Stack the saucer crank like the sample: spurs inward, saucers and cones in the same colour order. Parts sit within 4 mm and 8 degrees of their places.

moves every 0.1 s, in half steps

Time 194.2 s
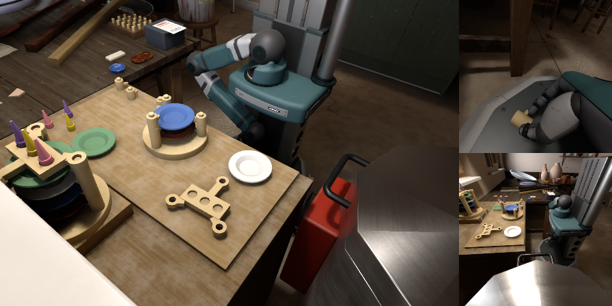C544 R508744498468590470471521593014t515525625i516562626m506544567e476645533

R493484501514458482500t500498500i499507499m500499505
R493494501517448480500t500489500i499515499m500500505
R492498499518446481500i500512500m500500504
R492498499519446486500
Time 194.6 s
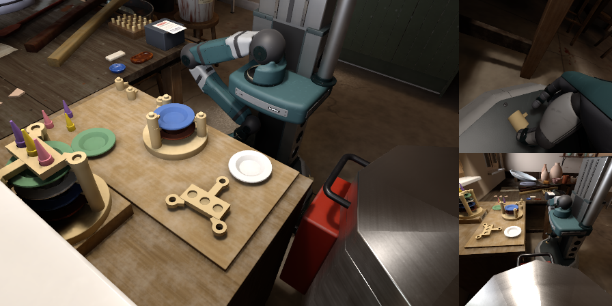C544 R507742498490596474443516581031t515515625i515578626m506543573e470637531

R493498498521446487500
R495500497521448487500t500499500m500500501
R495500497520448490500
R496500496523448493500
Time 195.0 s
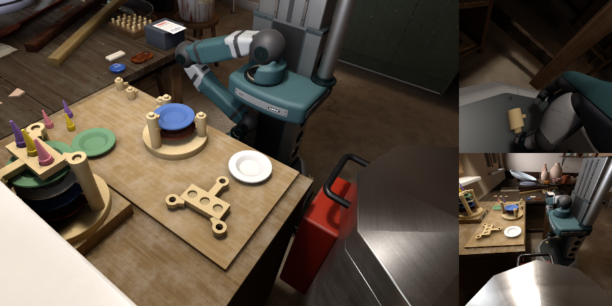C544 R506742499507599489417512555037t515511624i516582626m506543574e466633526

R499500496524446494500
R499500496527446497500
R499500496527448500500
R499500496528450502500
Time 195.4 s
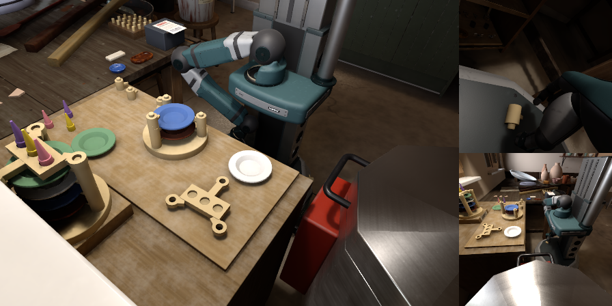C544 R506741499509599512402507521037t515511624i516582626m506543574e463636519

R500502494528452505500
R502502496524462506500
R501502499518474505500
R500500500510486502500
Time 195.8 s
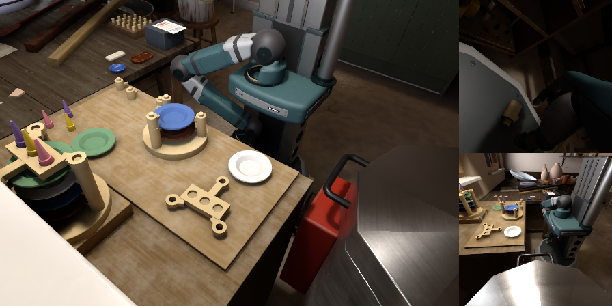C544 R506742499500595530400502494037t515511624i516582626m506543574e463641513

R501500499
hold
hold
R504518486500490503500
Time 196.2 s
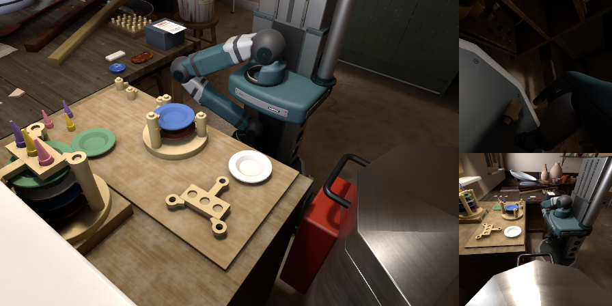C544 R506742499499595532400502491037t515511624i516582626m506543574e463642512

R506536473498482504500
R506534479500486503500
R502518493
hold
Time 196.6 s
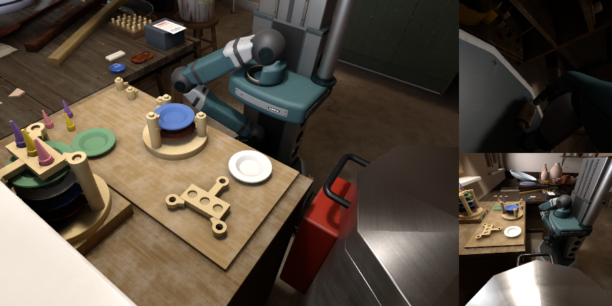C544 R507747495495595531402500483037t515511624i516582626m506543574e464648504

R501500499500500500500
R501500499
hold
hold
R500502500499500496500
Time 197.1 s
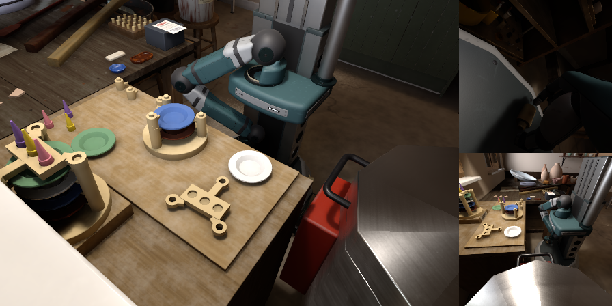C544 R507748495495595531402500483037t515511624i516582626m506543574e465648504

R497506500498500491500
R497508500499500493500
R499510501
R500508500
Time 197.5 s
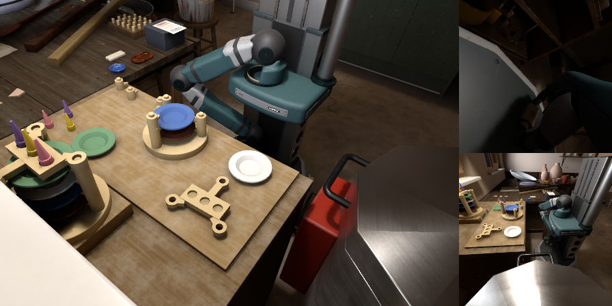C544 R507749495498595530402504482037t515511624i516582626m506543574e464646504

hold
hold
Rt500505500i500496500
hold
Rt500505500
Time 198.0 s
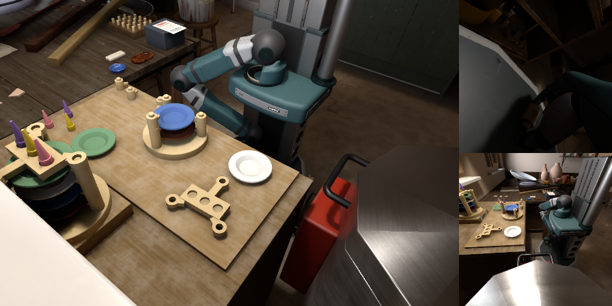C544 R507750495499595530402504482032t515514624i516580626m506543574e464646504

Rt500504500i500495500
Rt500504500i500495500
Ri500494500
Rt500504500i500494500
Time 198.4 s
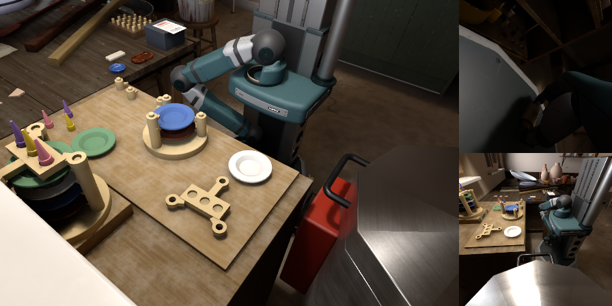C544 R507750495499595530402504482025t515519624i516574626m506543574e464646504

Rt500504500i500494500
Rt500504500i500493500
Rt499500500i500498499
Rt500504499i500495498m500500499
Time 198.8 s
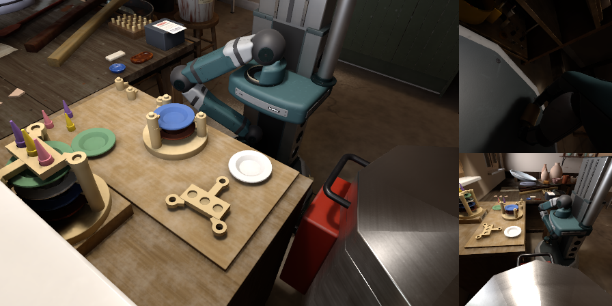C544 R507750495499595530402504482021t515520625i516570626m506543574e464646504

Rt500507499i500493498m500500497
Ri500494499
Rm500500497
Rt501507499i501494499m500500497
Rm500500497
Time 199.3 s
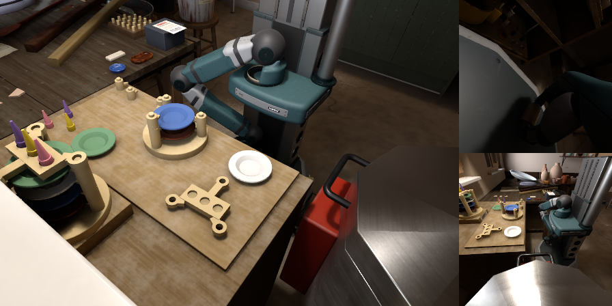C544 R507750495499595530402504482019t515522625i515568625m506543570e464646504

Rm500500497
hold
Rm500500497
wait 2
R500498500t500506499m500501498
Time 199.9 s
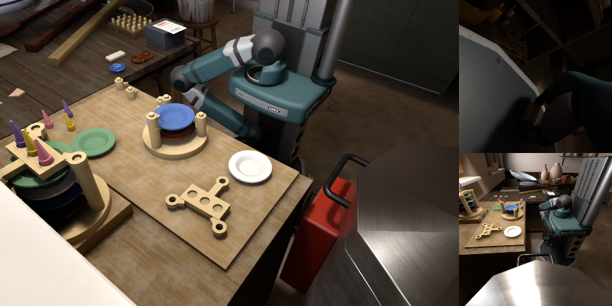C544 R507750495499595530402504482019t515522624i515568625m506543566e464646504

R500494500
R500488500e499486499
R501480499e501478499
R501474499e501472499
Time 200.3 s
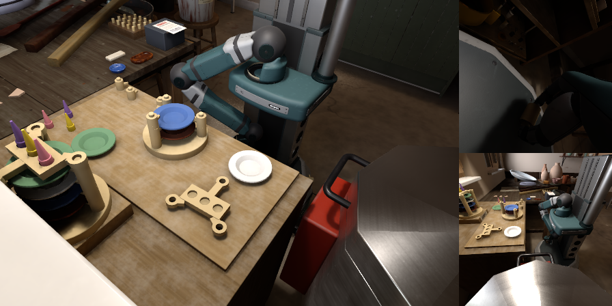C544 R507746495499595530402504482020t515522624i516568625m506544564e464644504

R500468500e499468499
R500462500e497460500
R500456500e499454499
R500450500e497450500
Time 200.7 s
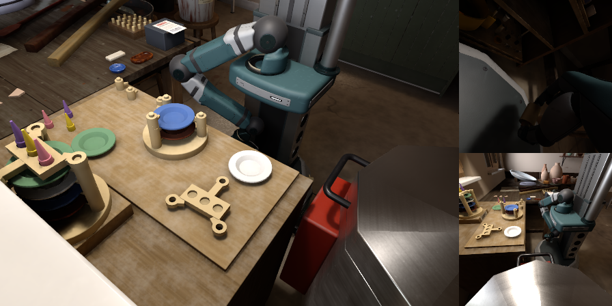C544 R507738495499595530402504482020t515522624i516568625m506544564e464636504

R500444500e496448501
R500446500e496450501
R500452500e497454500
R500458500e499458499
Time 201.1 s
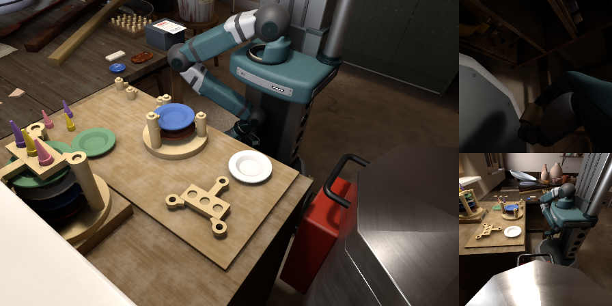C544 R507727495499595530402504482020t515522624i516568625m506544564e463626504

R500460500e499458499
R500458500e499456499
R500456500e499456499
R500458500e499458499
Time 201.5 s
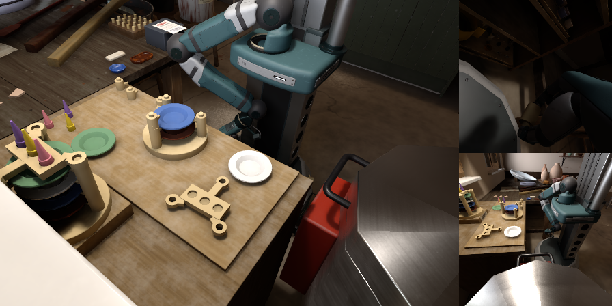C544 R507718495499595530402504482020t515522624i516568625m506544564e463616504

R500462500e500460500
R500458500e499456499
R500454500e499454499
R500456500e499456499
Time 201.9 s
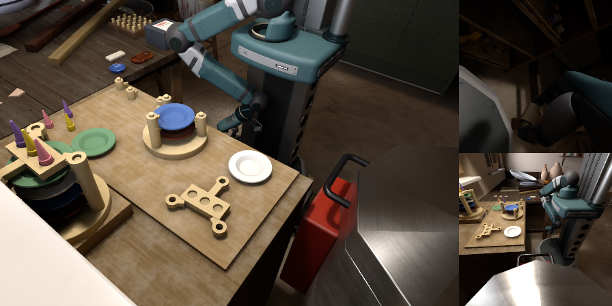C544 R507709495499595530402504482020t515522624i516568625m506544564e463607504

R500460500e499458499
R500460500e500458500
R500456500e499456499
R500456500e499456499
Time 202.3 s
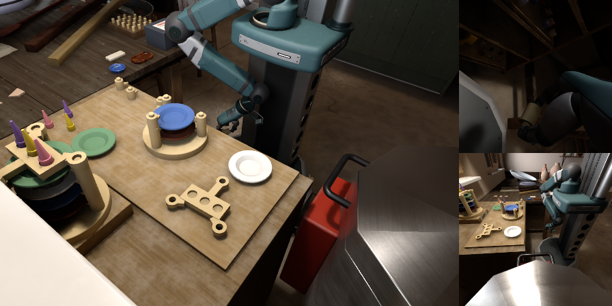C544 R507700495499595530402504482020t515522624i516568625m506544564e463598504

R500458500e499456499
R500456500e499456499
R500456500e499456499
R500458500e499458499
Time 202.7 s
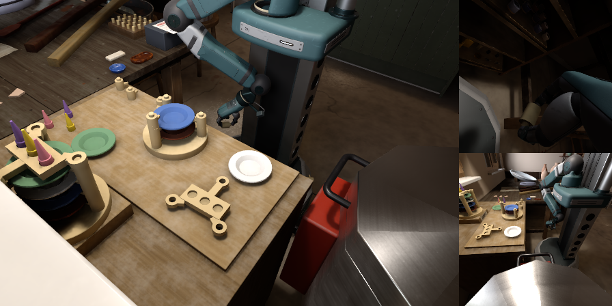C544 R507690495499595530402504482020t515522624i516568625m506544564e463589504

R500460500e500460500
R500462500e500460500
R500458500e499458499
R500458500e499458499
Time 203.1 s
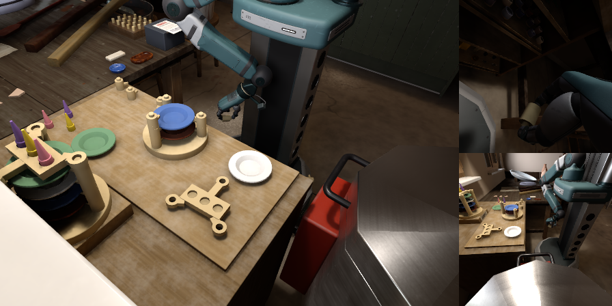C544 R507682495499595530402504482020t515522624i516568625m506544564e463581504

R500458500e499458499
R500458500e499456499
R500456500e499456499
R500458500e499458499
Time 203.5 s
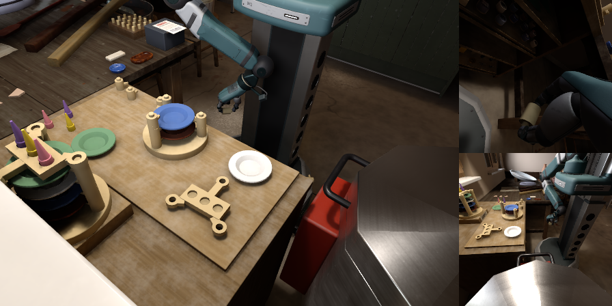C544 R507673495499595530402504482020t515522624i516568625m506544564e463571504

R500460500e499460499
R500460500e499460499
R500460500e499460499
R500460500e499458499
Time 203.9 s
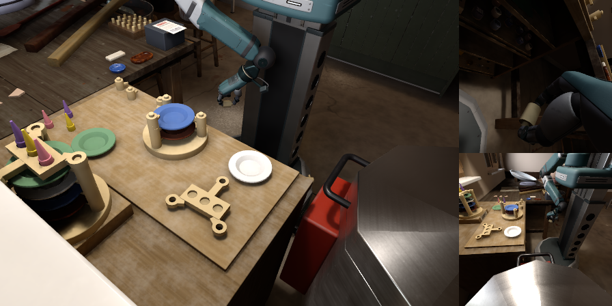C544 R507664495499595530402504482020t515522624i516568625m506544564e463563504

R500458500e500458500
R501460499e500458500
R501460499e501458499
R500460500e501458499
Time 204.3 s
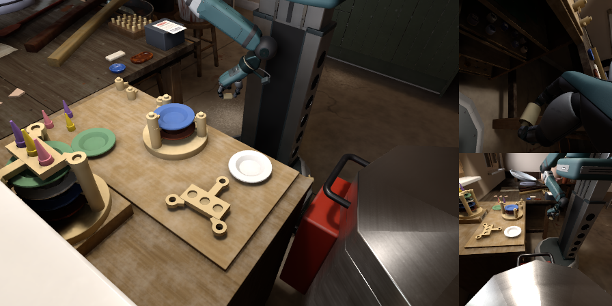C544 R507656495499595530402504482020t515522624i516568625m506544564e463554504

R500464500e501460499
R500472500t499507498e501468499
R500478500e500476500
R500484500e497484500
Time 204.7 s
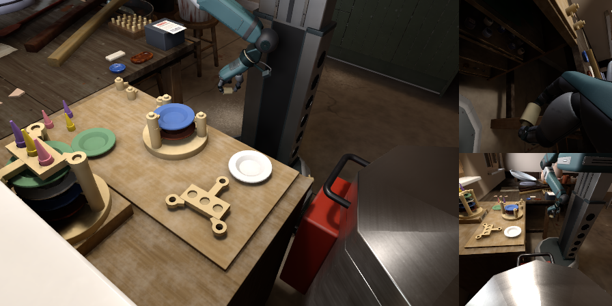C544 R507650495499595530402504482020t515522624i515568625m506544564e464548504

hold
hold
R496496498500498500500
R473490497501492501500
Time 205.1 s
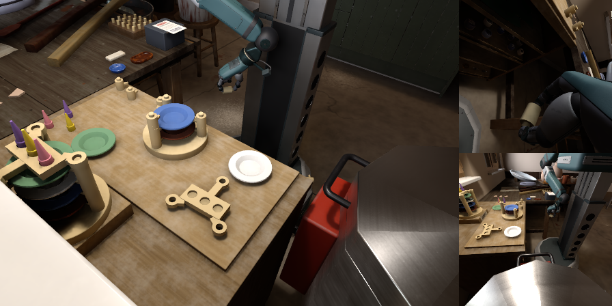C544 R506649495498595530402504481020t514522624i515568625m506544564e463546504

R448482495503484503500
R417470493504480504500
R396462491507476505500
R389454486507476505500
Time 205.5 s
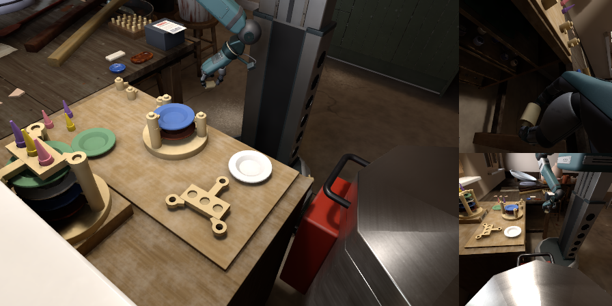C544 R487643494490594533406502466020t514522624i516568625m506544564e456532496

R393446482505478506500
R402434477507478507500
R410422470508476506500t501507499i500495499
R420414464508476506500
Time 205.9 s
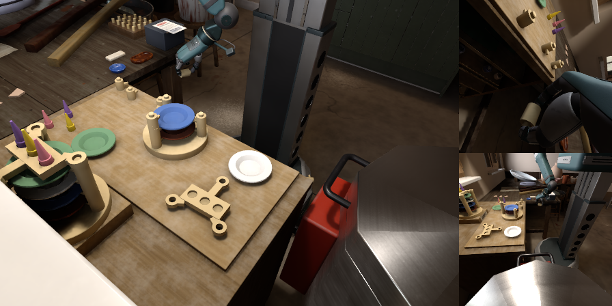C544 R466628488481591535413500451020t515522624i515569625m506544564e451508487

R429410459508476506500
R432414450508474506500
R432424438508472506500
R430442423508468506500
